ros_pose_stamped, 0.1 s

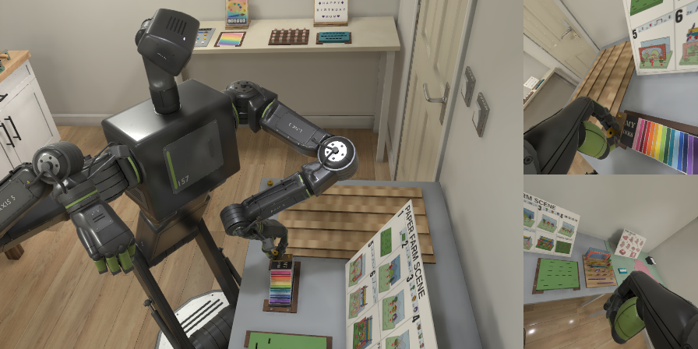R 302 -309 420, 0 0 -100, 100 0 0, 0, tips 21 44 80, 18 46 124, 6 44 74, -10 40 66, -22 38 60. L 254 101 70, 1 1 -100, -6 -100 -1, 9, tips 16 -34 123, 24 -54 125, 5 -62 125, -10 -43 56, -22 -42 51. Base. Camera 914 -488 1069, -59 51 -63, 69 72 -7
right_pose: {position: {x: 0.3021, y: -0.3087, z: 0.4195}, orientation: {x: -0.707, y: -0.707, z: 0.000, w: 0.001}}
right_gripper: {position: 0.0000}
right_thumb: {thumb_x: 0.0212, thumb_y: 0.0440, thumb_z: 0.0802}
right_index: {index_x: 0.0176, index_y: 0.0455, index_z: 0.1237}
right_middle: {middle_x: 0.0059, middle_y: 0.0436, middle_z: 0.0743}
right_ring: {ring_x: -0.0102, ring_y: 0.0399, ring_z: 0.0662}
right_little: {little_x: -0.0222, little_y: 0.0383, little_z: 0.0602}
left_pose: {position: {x: 0.2542, y: 0.1014, z: 0.0703}, orientation: {x: -1.000, y: 0.029, z: -0.004, w: 0.003}}
left_gripper: {position: 0.0092}
left_thumb: {thumb_x: 0.0158, thumb_y: -0.0336, thumb_z: 0.1234}
left_index: {index_x: 0.0236, index_y: -0.0536, index_z: 0.1246}
left_middle: {middle_x: 0.0054, middle_y: -0.0619, middle_z: 0.1247}
left_ring: {ring_x: -0.0105, ring_y: -0.0427, ring_z: 0.0561}
left_little: {little_x: -0.0219, little_y: -0.0420, little_z: 0.0507}
base: {forward: 0.0000, left: 0.0000, turn_left: 0.000}

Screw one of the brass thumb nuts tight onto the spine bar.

right_thumb: {thumb_x: 0.0208, thumb_y: 0.0442, thumb_z: 0.0801}
right_index: {index_x: 0.0171, index_y: 0.0476, index_z: 0.1241}
right_middle: {middle_x: 0.0057, middle_y: 0.0439, middle_z: 0.0744}
right_ring: {ring_x: -0.0103, ring_y: 0.0401, ring_z: 0.0667}
left_pose: {position: {x: 0.2528, y: 0.0997, z: 0.0702}, orientation: {x: -0.971, y: 0.238, z: -0.006, w: 0.000}}
left_gripper: {position: 0.0000}
left_thumb: {thumb_x: 0.0139, thumb_y: -0.0459, thumb_z: 0.1192}
left_index: {index_x: 0.0223, index_y: -0.0485, index_z: 0.1226}
left_middle: {middle_x: 0.0054, middle_y: -0.0534, middle_z: 0.1213}
left_ring: {ring_x: -0.0102, ring_y: -0.0425, ring_z: 0.0559}
left_little: {little_x: -0.0214, little_y: -0.0417, little_z: 0.0509}
base: {forward: 0.0000, left: 0.0001, turn_left: 0.000}
